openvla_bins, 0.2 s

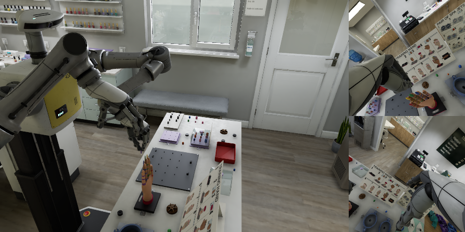R -160 30 714, -1 87 49, 97 13 -20, 104, tips 9 -10 133, 25 112 135, 7 113 135, -11 113 131. L -139 131 1000, 5 88 48, -98 -6 20, 0, tips 18 -46 134, 18 -58 135, 7 -48 68, -11 -47 60. Base. Camera 951, 1 -87 -49

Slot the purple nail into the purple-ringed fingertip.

128 128 128 128 128 128 255 128 128 128 128 128 128 128 128 128 128 128 128 127 143 135 128 128 128 0 128 129 128 128 128 128 128 128 128 128 128 128 128 128 128
